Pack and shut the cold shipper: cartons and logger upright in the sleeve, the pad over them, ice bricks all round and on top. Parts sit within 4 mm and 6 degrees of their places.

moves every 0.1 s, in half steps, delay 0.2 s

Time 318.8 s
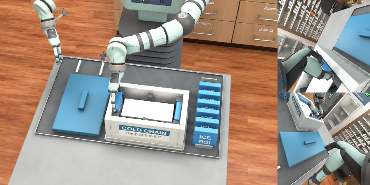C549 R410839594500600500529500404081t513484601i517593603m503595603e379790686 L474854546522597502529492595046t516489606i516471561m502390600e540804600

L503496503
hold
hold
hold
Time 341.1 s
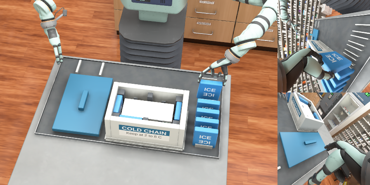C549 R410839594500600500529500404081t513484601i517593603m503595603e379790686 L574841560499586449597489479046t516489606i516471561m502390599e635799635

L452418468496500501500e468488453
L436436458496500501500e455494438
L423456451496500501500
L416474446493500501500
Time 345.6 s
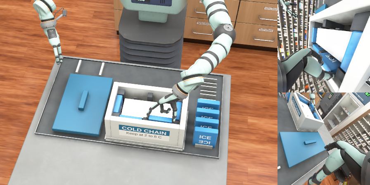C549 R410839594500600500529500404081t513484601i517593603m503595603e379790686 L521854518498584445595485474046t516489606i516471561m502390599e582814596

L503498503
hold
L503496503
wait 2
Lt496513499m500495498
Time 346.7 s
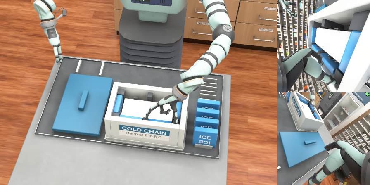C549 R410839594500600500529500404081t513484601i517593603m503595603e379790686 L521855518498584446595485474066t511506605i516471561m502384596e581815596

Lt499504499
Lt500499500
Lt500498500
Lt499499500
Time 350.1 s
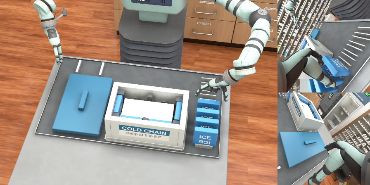C549 R410839594500600500529500404081t513484601i517593603m503595603e379790686 L572855548502598482596493475064t509505604i516471561m503387598e620811614

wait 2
L501514501500500497500
L501530501
L501534501
L501528501e496508498
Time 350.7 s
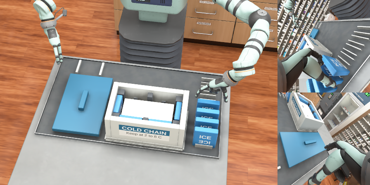C549 R410839594500600500529500404081t513484601i517593603m503595603e379790686 L572858548504598482596492475064t509505604i516471561m503387598e620811614

L500514503
L500502503
Lm501500500
hold
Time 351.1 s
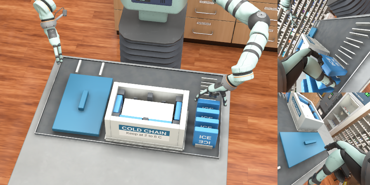C549 R410839594500600500529500404081t513484601i517593603m503595603e379790686 L572863548504598482596492475064t509505604i516471561m503386598e619813614

hold
Lt501493501m500510506
Lt503484502
Lt503483502m499511506
Lt502485501m499511505
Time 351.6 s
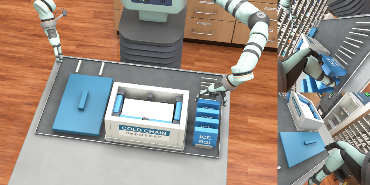C549 R410839594500600500529500404081t513484601i517593603m503595603e379790686 L572863548503598482596492475056t510499605i516471561m503390600e619813614

Lt502487500m499511505
Lt502486499
hold
Lm501511505
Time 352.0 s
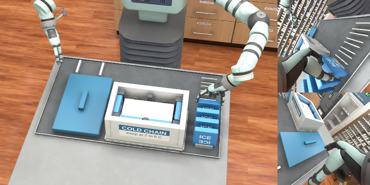C549 R410839594500600500529500404081t513484601i517593603m503595603e379790686 L572863548504598482596492475048t512492606i516471561m502392601e619813614

Lt500488499m501512505
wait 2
L501486501
L501470501
L501444501
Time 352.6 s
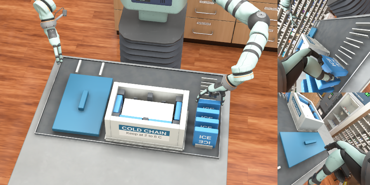C549 R410839594500600500529500404081t513484601i517593603m503595603e379790686 L572862548504598482596492475048t513492606i516471561m502392601e619813614

L500422503
L498402504
L498392504
L491392502
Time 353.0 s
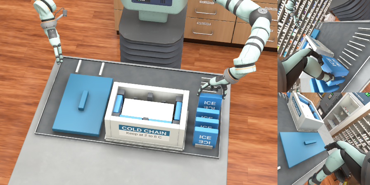C549 R410839594500600500529500404081t513484601i517593603m503595603e379790686 L572850547504598482596492475048t513492606i516471561m502392602e620809614

L479398503
L456414502503500500500
L435432502504500499500
L413456505504500499500e451478469
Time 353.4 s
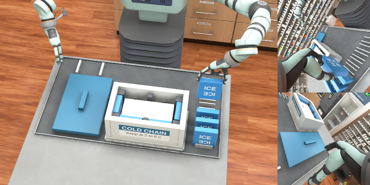C549 R410839594500600500529500404081t513484601i517593603m503595603e379790686 L567826547504598483596492475048t513492606i516471561m502392602e615797611

L399478507504500502500e448484469
L395492506504500502500
L395498506506500500500
L393502507506500500500
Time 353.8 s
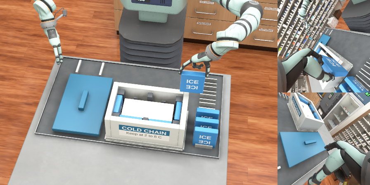C549 R410839594500600500529500404081t513484601i517593603m503595603e379790686 L546821548504599486596492474048t513492606i516471561m502392602e604793604

L393502507504500502500
L393500507504500502500
L395500506504500502500
L398504506503500500500
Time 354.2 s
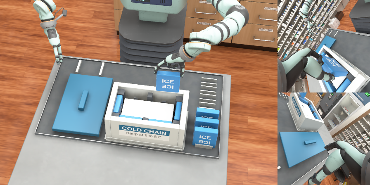C549 R410839594500600500529500404081t513484601i517593603m503595603e379790686 L522822549505599491596493474048t513492606i516471561m502392602e587793598

L403510506503500500500
L423518507
L446524506501500501500
L473522503
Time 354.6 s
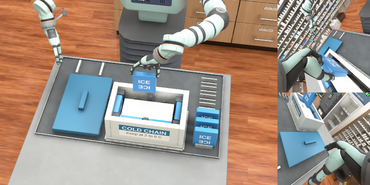C549 R410840594500600500529500404081t513484601i517593603m503595603e379790686 L501825550506600494596493474048t513492606i516471561m502392602e569795595

L493518501
L500508503
L503500503
hold
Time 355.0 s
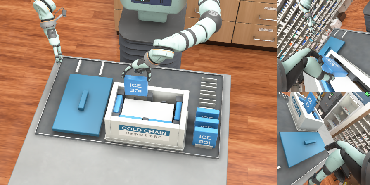C549 R410839594500600500529500404081t513484601i517593603m503595603e379790686 L497829550505600495596494473048t513492606i516471561m502392602e566797595

hold
hold
hold
hold
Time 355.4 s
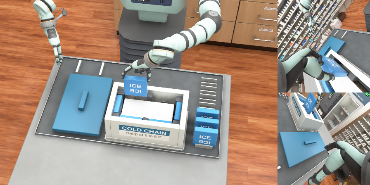C549 R410839594500600500529500404081t513484601i517593603m503595603e379790686 L497829550505600495596494473048t513492606i516471561m502392602e566797595

hold
hold
L504496504
L505496506
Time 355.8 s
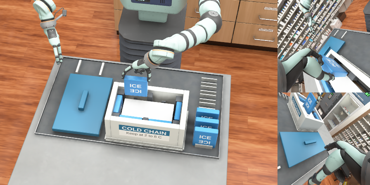C549 R410839594500600500529500404081t513484601i517593603m503595603e379790686 L497829550505600495596494473048t513492606i516471561m502392602e566797595

hold
hold
hold
hold
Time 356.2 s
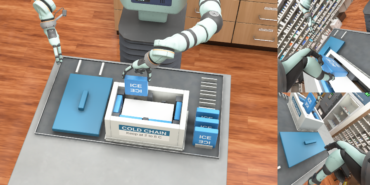C549 R410839594500600500529500404081t513484601i517593603m503595603e379790686 L497829550505600494596494474048t513492606i516471561m502392602e567797595

hold
hold
L500498508501504501500
L499500514503506503500
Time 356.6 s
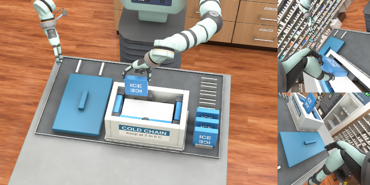C549 R410839594500600500529500404081t513484601i517593603m503595603e379790686 L497830550505600495596494474048t513492606i516471561m502392602e567797595

L501500516501504501500
L503502516
L505510514
L506516513
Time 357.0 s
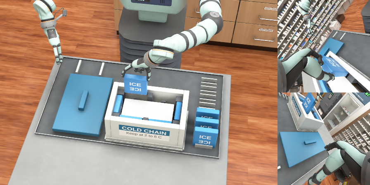C549 R410839594500600500529500404081t513484601i517593603m503595603e379790686 L497831553504600495595495471048t513492606i516471561m502392602e568798595

L505522509
L503528503499500501500
L501540504496500501500
L503552506494500503500
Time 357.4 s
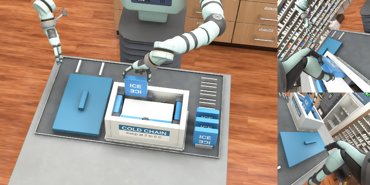C549 R410839594500600500529500404081t513484601i517593603m503595603e379790686 L497836554504600495595495471048t513492606i516471561m502392602e570802594

L504558504493500501500
L504556504493500501500
L503542506489500502500
L503526506487500504500
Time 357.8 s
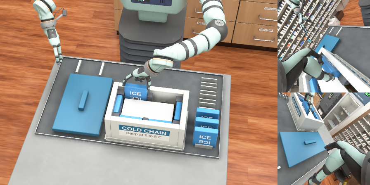C549 R410839594500600500529500404081t513484601i517593603m503595603e379790686 L497848554504599491596494471048t513492606i516471561m502392602e573808594

L503514506491500502500
L504508504
L503504503
hold
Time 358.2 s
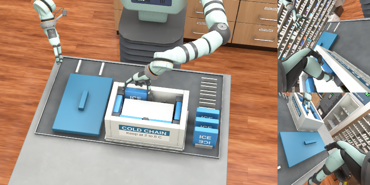C549 R410839594500600500529500404081t513484601i517593603m503595603e379790686 L497854554502599484596493471048t513492606i516471561m502392602e577813595

hold
hold
hold
L503480500
L503464497503500500500
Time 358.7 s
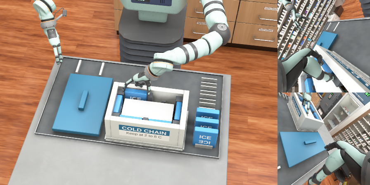C549 R410839594500600500529500404081t513484601i517593603m503595603e379790686 L497855554502599484596493471048t513492606i516471561m502392602e577813595

L503456494506498500500
L503456494506498500500
L502456496504498499500
L502456496504498499500
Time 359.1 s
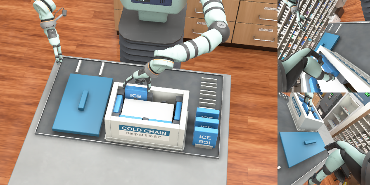C549 R410839594500600500529500404081t513484601i517593603m503595603e379790686 L497847553503599487596494472048t513492606i516471561m503392602e575809595

L503454494504498499500
L503454494504498499500
L503456494506498500500
L503456494506498500500
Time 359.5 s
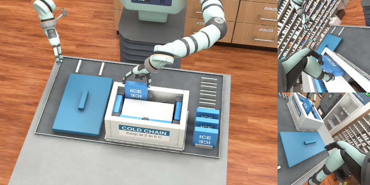C549 R410839594500600500529500404081t513484601i517593603m503595603e379790686 L497839552504599490596494473048t513492606i516471561m502392602e572805594

L502458496504498499500
L503464497504498499500
L503476500
hold
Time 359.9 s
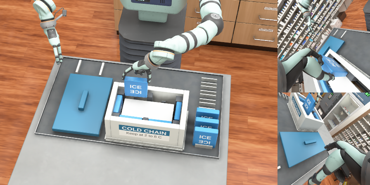C549 R410839594500600500529500404081t513484601i517593603m503595603e379790686 L497831550505600494596494474048t513492606i516471561m502392602e568800595

hold
hold
hold
hold
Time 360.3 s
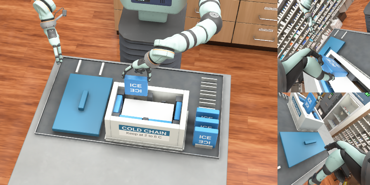C549 R410839594500600500529500404081t513484601i517593603m503595603e379790686 L497829550505600495596494474048t513492606i516471561m502392602e566798595

hold
L502498509499506501500
L501500513499510501500
L502502514499506501500
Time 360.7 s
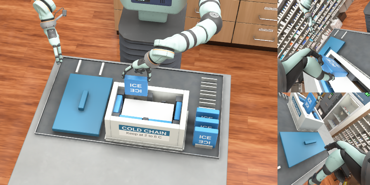C549 R410839594500600500529500404081t513484601i517593603m503595603e379790686 L497830550505600495596494472048t513492606i516471561m502392602e567799595

L503506516
L505512514
L505516512
L505522509e507508499
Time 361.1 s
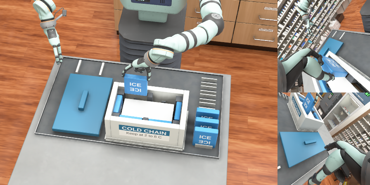C549 R410839594500600500529500404081t513484601i517593603m503595603e379790686 L497832553504600494595494470048t513492606i516471561m502392602e569800595

L504528504499500501500
L503540503496500501500
L501552504493500501500
L503558506493500501500
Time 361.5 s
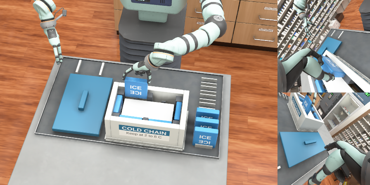C549 R410839594500600500529500404081t513484601i517593603m503595603e379790686 L497839554504600492595494470048t513492606i516471561m502392602e572804594

L504556504493500501500
L504542504489500502500
L503526506487500504500
L503514506491500502500
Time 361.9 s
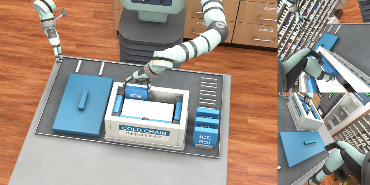C549 R410839594500600500529500404081t513484601i517593603m503595603e379790686 L497852554503599486595492471048t513492606i516471561m502392602e575811595

L504510504
L503502503499500501500
L501498501
hold
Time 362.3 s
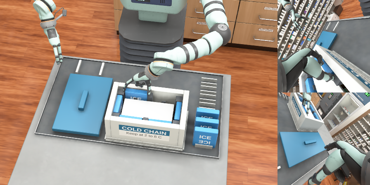C549 R410839594500600500529500404081t513484601i517593603m503595603e379790686 L497855554502598482595492471048t513492606i516471561m502392602e577813595

L503496503
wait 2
L503480500503500500500
L503464497504498499500
L502456496506498500500
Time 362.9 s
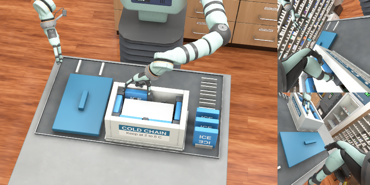C549 R410839594500600500529500404081t513484601i517593603m503595603e379790686 L497855554502598482595492471048t513492606i516471561m502392602e577813595

L502456496506498500500
L502454496504498499500
L503454494506498497500
L503454494507498499500
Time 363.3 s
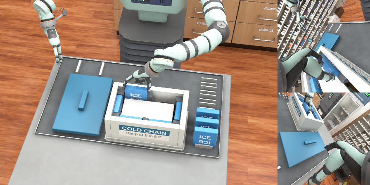C549 R410839594500600500529500404081t513484601i517593603m503595603e379790686 L497846553503599486596493472048t513492606i516471561m503392602e574808594

L503456494506498500500
L503456494506498500500
L502456496504498499500
L503458497504498499500
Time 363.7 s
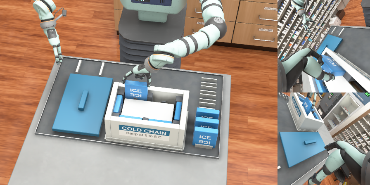C549 R410839594500600500529500404081t513484601i517593603m503595603e379790686 L497837551504600491596494473048t513492606i516471561m502392602e570803594

L503462497504498499500
L503476500
hold
hold
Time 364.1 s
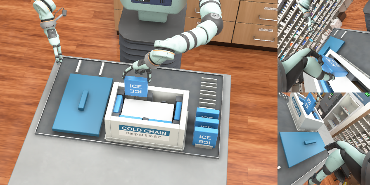C549 R410839594500600500529500404081t513484601i517593603m503595603e379790686 L497830550505600495596494474048t513492606i516471561m502392602e566799595

hold
hold
hold
L501498507499504501500
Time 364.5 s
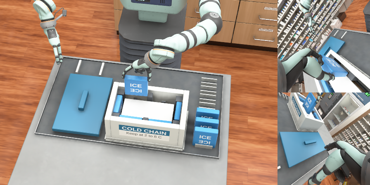C549 R410839594500600500529500404081t513484601i517593603m503595603e379790686 L497829550505600495596494474048t513492606i516471561m502392602e566799595

L499500514497508503500
L501502516497506503500e507500499
L503504516
L505510514
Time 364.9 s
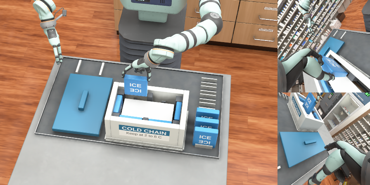C549 R410839594500600500529500404081t513484601i517593603m503595603e379790686 L497830551504600493595494470048t513492606i516471561m502392602e568799595

L505516512
L504522507
L504528504499500501500
L504540504496500501500
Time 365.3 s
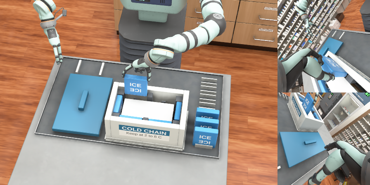C549 R410839594500600500529500404081t513484601i517593603m503595603e379790686 L497834554504600493595494470048t513492606i516471561m502392602e571801595

L503552506493500501500
L503558506493500501500
L504556504491500502500
L504542504489500502500
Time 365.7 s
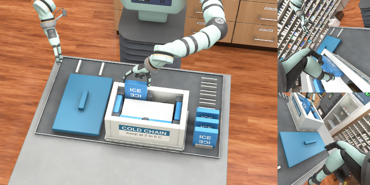C549 R410839594500600500529500404081t513484601i517593603m503595603e379790686 L497844554503599489595494470048t513492606i516471561m502392602e574808595

L503528506487500504500
L503516506491500502500
L503508503
L503502503
